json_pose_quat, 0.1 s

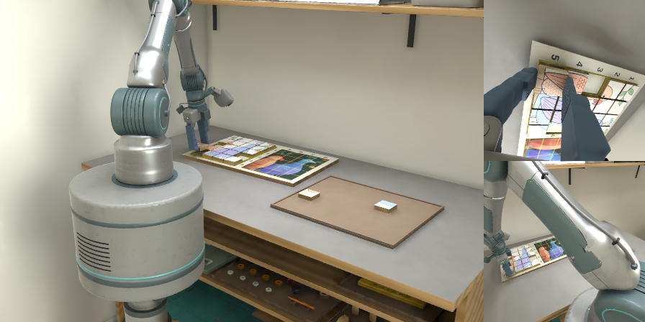R 586 240 56, 20 -2 -98, 98 -6 20, 46. Base. Camera -933 -968 652, 78 53 -33, 56 -83 0
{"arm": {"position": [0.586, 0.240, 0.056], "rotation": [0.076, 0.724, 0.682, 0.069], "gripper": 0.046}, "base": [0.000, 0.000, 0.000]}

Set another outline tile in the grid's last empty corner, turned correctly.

{"arm": {"position": [0.586, 0.238, 0.049], "rotation": [0.079, 0.726, 0.678, 0.077], "gripper": 0.040}}
